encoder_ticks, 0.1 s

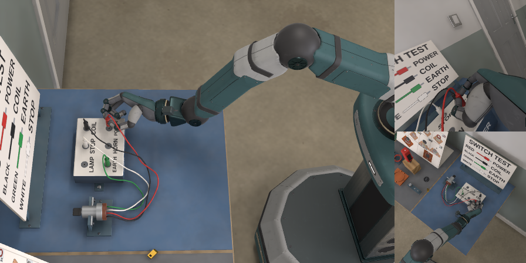R joints 14 59 93 -51 79, 788 -140 941, 88 39 -26, 42 -91 4, 1, tips 18 34 107, 19 56 108, 6 44 66. Torso joints 647. Camera 773 669 2285, -14 -48 -87, -98 17 6
2203,2721,3105,1464,2949,1,18,34,107,19,56,108,6,44,66,647

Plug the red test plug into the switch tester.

2204,2730,3102,1453,2945,0,18,37,105,19,53,106,6,44,66,647
